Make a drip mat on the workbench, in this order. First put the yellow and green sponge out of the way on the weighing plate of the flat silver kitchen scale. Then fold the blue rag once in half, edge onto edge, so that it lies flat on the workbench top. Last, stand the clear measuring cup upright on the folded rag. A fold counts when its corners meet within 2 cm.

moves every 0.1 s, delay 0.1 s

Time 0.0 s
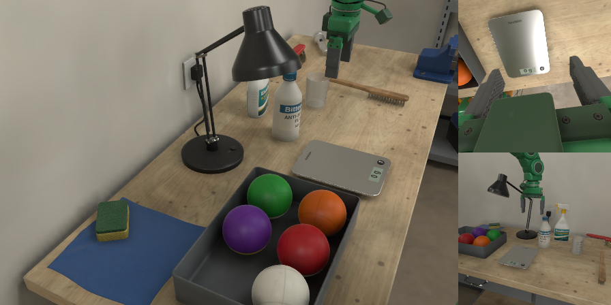C535 R568611503500600499548501588094e595530442

hold
R500501494501501501500
R500504484502502501500
R500507472504504501500
R500511461505505502500
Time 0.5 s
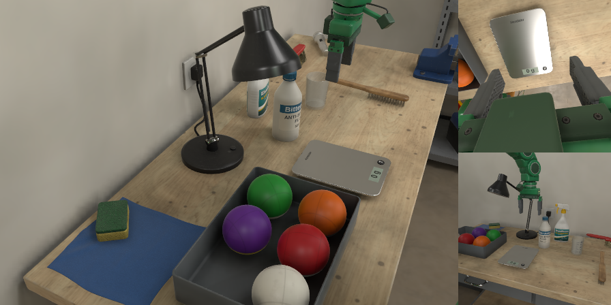C535 R568612498499600502549499587094e596528439

R500510455506506503500
R498512452506506503500
R496512450506507504500
R494513449505507504500
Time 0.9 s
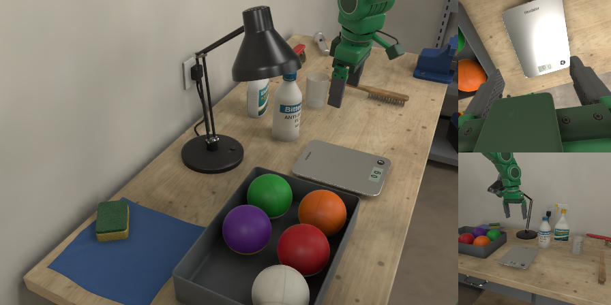C535 R567617481496599510556494583094e598524418

R491514449505507504500
R488513449504508504500
R484512451504508505500
R480511452503508505500
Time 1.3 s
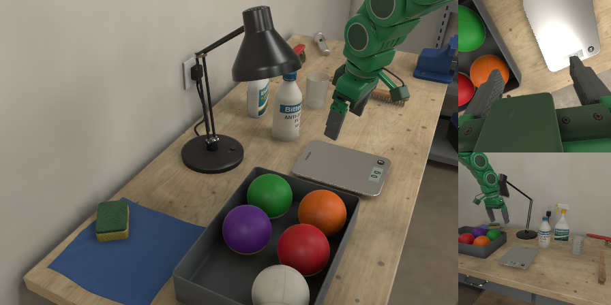C535 R563624456492598520567491574094e597524395

R476513454501508506500
R470511457501508506500
R465511459500508506500
R460511462499508506500e476512468
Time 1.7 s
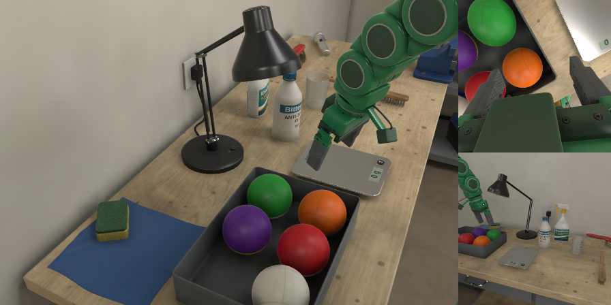C535 R553628440487596525575493566094e593527375

R455509467499508505500e470513472
R451508472499508504500
R449508476498508503500
R448507481498508503500
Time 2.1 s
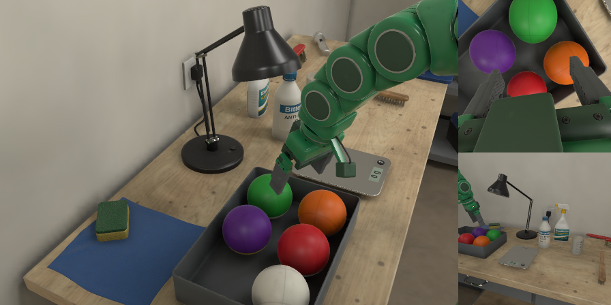C535 R532633425484595527584499554094e581533362

R446508485497508502500
R444507489497507502500
R445507493498507502500
R444508496498507501500
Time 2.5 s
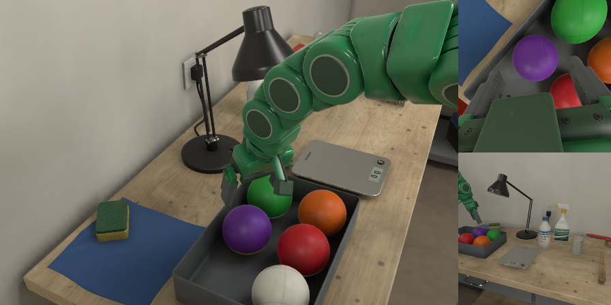C535 R510636419485595526590502543094e563540358

R445509499498507501500
R445511502498507500500
R447510504499506500500
R449511507499505501500
